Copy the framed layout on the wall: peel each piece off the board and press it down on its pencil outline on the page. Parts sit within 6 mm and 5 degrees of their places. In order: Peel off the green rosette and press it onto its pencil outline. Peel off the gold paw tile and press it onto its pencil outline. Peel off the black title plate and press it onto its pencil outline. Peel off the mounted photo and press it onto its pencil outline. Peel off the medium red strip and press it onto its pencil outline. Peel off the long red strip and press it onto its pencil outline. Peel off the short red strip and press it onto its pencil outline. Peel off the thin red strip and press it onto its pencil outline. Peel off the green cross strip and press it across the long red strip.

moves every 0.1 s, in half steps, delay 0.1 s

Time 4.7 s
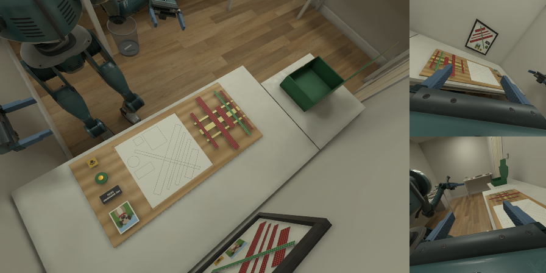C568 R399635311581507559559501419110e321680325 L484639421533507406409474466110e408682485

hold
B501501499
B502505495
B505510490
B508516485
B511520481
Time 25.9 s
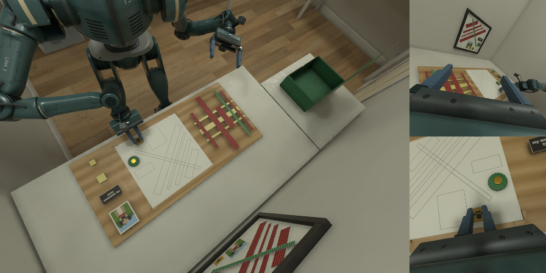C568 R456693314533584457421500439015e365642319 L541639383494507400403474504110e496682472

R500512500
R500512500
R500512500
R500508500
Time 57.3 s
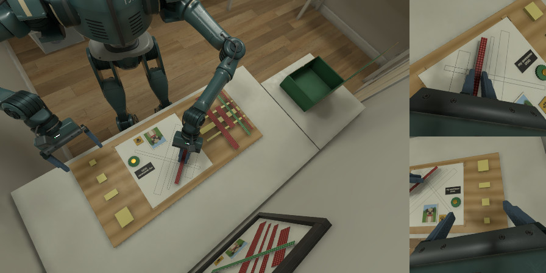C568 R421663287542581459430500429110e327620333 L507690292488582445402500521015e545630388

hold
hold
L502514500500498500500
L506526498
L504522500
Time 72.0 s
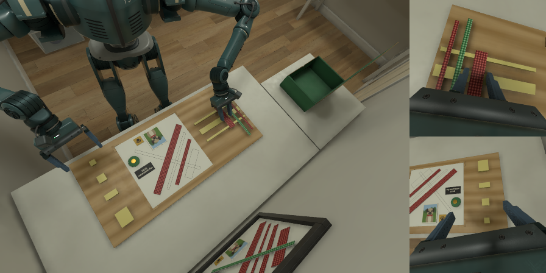C568 R421663287542581459430500429110e327620333 L556694351535582455421500439038e562624441

L500504500500500500497
hold
L500504500502500500497
hold
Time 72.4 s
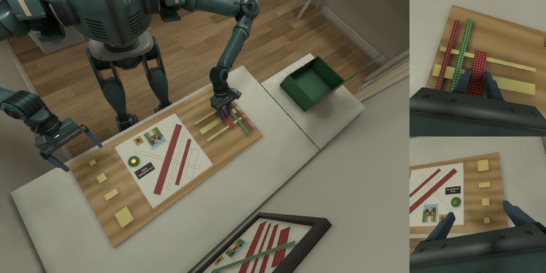C568 R421663287542581459430500429110e327620333 L556694351535582455421500439031e562624441

L502504500500500500497
hold
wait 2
L502494502
L500480498502502500500
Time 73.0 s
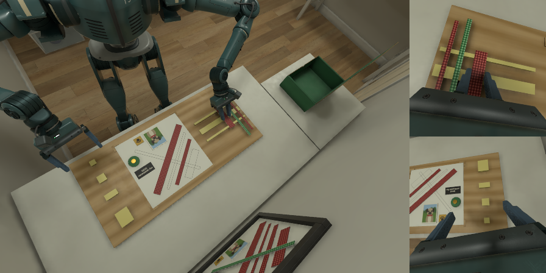C568 R421663287542581459430500429110e327620333 L556694351535582455421500439030e562624441

L489466483500508500500
L475464465500514500500
L459470440500524500500
L445478422500534500500
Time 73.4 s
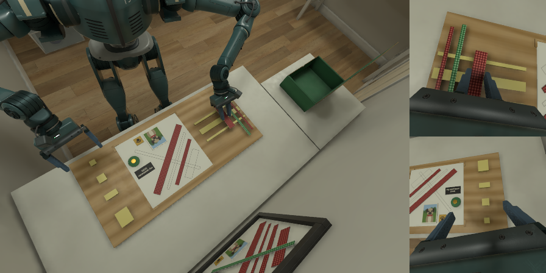C568 R421663287542581459430500429110e327620333 L554688347533582454418501443029e562623439

L440486413500538500500e495504426
L438490411500538500500e491504422
L440494413500536500500e487506423
L438498413500538500500e483504423
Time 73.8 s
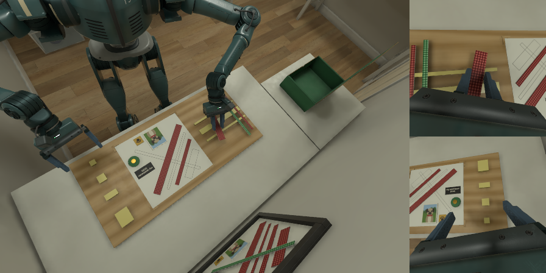C568 R421663287542581459430500429110e327620333 L542685329520583447406501466029e561624425

L438502413500538502500
L438504413498536502500
L438506413498536500500
L439510417500536500500
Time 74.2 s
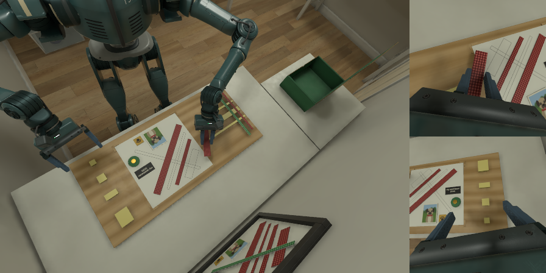C568 R421663287542581458430500429110e327620333 L530685310505583444400500492029e557626408

L445512424500534502500
L455516438498528502500
L468518457498520500500
L481516475500512500500
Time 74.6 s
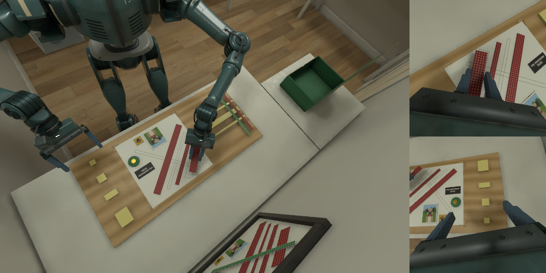C568 R421663286542581459430500429110e327620333 L518688294491582444401500516029e549629393

L491510488
hold
hold
hold
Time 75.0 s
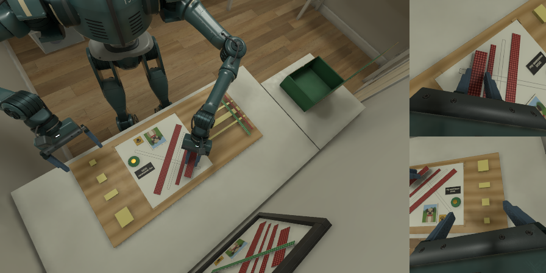C568 R421663287542581459430500429110e327620333 L516690290488582445402500522029e546630390

hold
L506516500
L510528500500498500500
L506524500
hold
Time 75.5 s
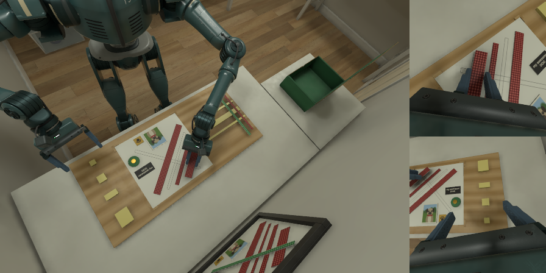C568 R421663287542581459430500429110e327620333 L517693290488583445402500521029e546631390

L500500500
hold
L500506500
L500512500500500500507
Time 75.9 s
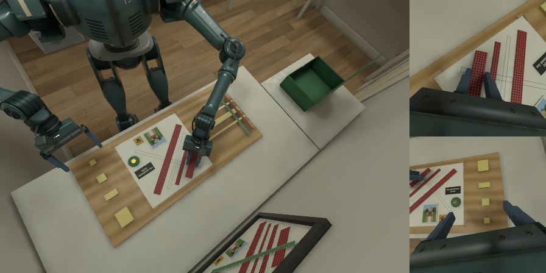C568 R421663287542581459430500429110e327620333 L517694290489582445402500521029e546632390

L500512500
hold
hold
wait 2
L502494500e502490498
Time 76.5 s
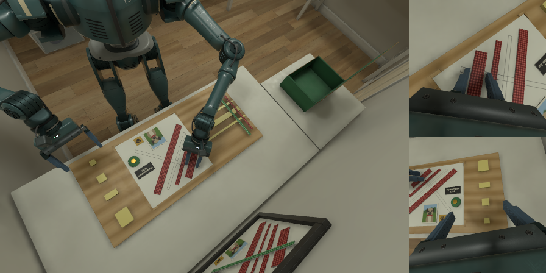C568 R421663287542581459430500429110e327620333 L517695290489582444402501521036e545633390

L502486502500500500464
L502484500
hold
L500500500
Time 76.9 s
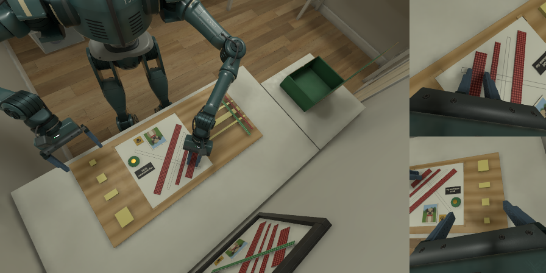C568 R421663287542581459430500429110e327620333 L518693291489582444402501521021e546631390

L500506500
L500510500
L500514500
L498512500
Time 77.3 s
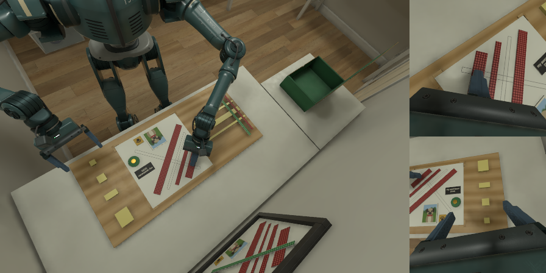C568 R421663287542581459430500429110e327620333 L518694291489582444402501521000e546631390

L498508500
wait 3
L500498500
L502486504502500500518
L513472519500494500500
